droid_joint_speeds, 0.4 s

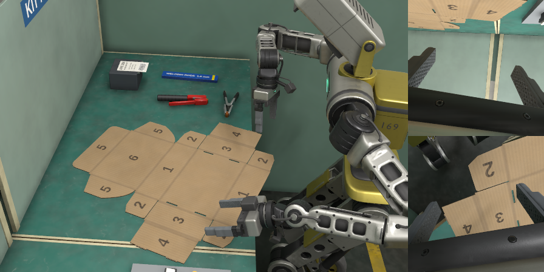R joints 80 31 -75 130 -87 91 -66, 275 -38 119, -9 20 -98, 29 94 16, 110. L joints 106 131 -128 137 33 -14 24, 353 402 112, 93 -7 -35, 13 98 15, 110. Torso joints 349. Base. Camera 237 1261 1028, 14 -78 -60, -98 -20 3

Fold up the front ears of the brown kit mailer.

[0.10, -0.04, -0.04, 0.12, -0.10, 0.26, -0.06, 0.00, -0.02, 0.00, 0.03, 0.01, 0.01, -0.01, 0.00, 0.00, -0.005, 0.000, 0.000, 0.000]
